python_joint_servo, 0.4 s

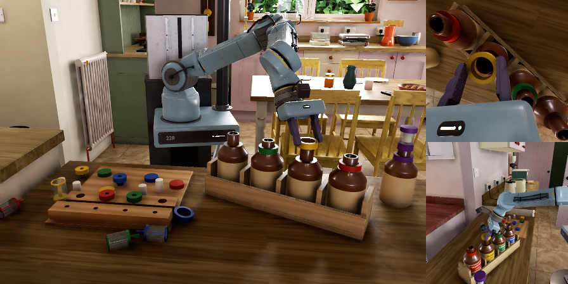R joints -55 64 -72 81 -81 -59 -26, 721 235 188, 55 12 -83, 22 -98 1, 46. Torso joints 468. Base. Camera 1453 -63 464, -93 13 -35, 13 99 1
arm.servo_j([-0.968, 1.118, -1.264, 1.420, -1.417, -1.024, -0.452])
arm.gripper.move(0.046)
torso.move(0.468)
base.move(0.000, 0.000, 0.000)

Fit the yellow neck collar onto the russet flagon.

arm.servo_j([-0.964, 1.140, -1.244, 1.432, -1.389, -0.995, -0.488])
arm.gripper.move(0.043)
